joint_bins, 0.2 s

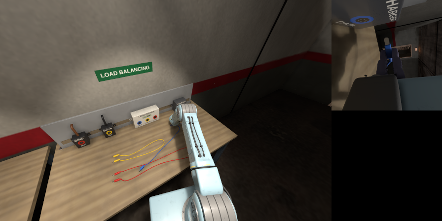R joints 8 73 4 75 67 -79 -93, 792 -195 83, 68 -73 -3, 3 -1 100, 11. Torso joints 547. Base. Camera 23 166 745, 75 -17 -64, -22 -98 0

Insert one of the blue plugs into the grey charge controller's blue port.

127 134 128 120 127 130 126 0 128 128 128 128
